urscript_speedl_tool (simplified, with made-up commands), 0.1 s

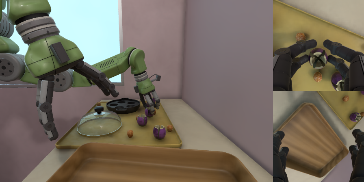R -116 95 297, 31 93 20, 68 -37 63, 126, tips 18 -74 147, 18 74 147, -18 74 147, -18 -74 147. L 73 214 655, 33 94 12, 35 0 -94, 11, tips 18 16 144, 18 -11 143, -18 -27 147, -18 26 147. Base. Camera 272, 0 20 98, 100 2 0

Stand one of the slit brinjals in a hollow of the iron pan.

right: speedl(in_tool([0.000, 0.000, 0.000, 0.00, 0.00, 0.00]), a=5)
right: rq_move(0)
right: set_thumb([0.000, 0.000, 0.000])
right: set_index([0.000, 0.000, 0.000])
right: set_middle([0.000, 0.000, 0.000])
right: set_ring([0.000, 0.000, 0.000])
left: speedl(in_tool([-0.058, -0.148, -0.127, 0.10, 0.00, -0.27]), a=5)
left: rq_move(234)
left: set_thumb([0.000, 0.000, 0.000])
left: set_index([0.000, 0.000, 0.000])
left: set_middle([0.000, 0.000, 0.000])
left: set_ring([0.000, 0.000, 0.000])
set_base([0.000, 0.000, 0.00])
